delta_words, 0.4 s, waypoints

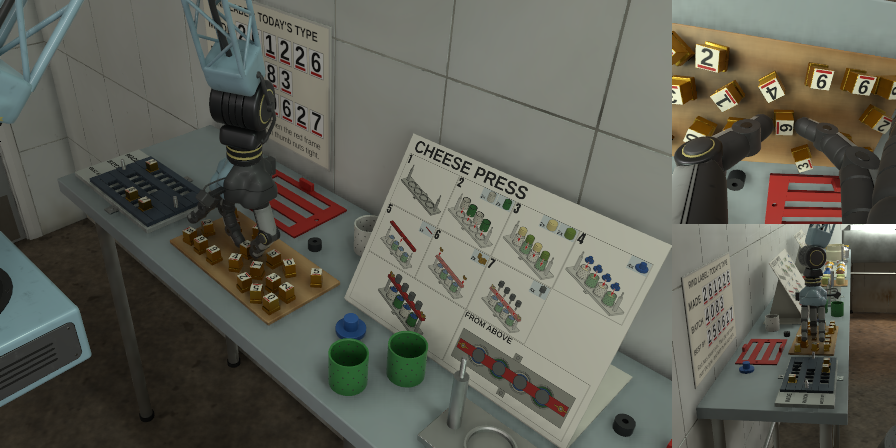R -156 695 973, -5 100 3, -73 -6 68, 22, tips 0 -24 176, 30 119 162, 0 22 178, -30 125 157. Camera 735, 0 56 83, 100 -1 0

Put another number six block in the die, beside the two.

R right 0 tipaway 0 close 21t500507500i500506494m500497500r500500500
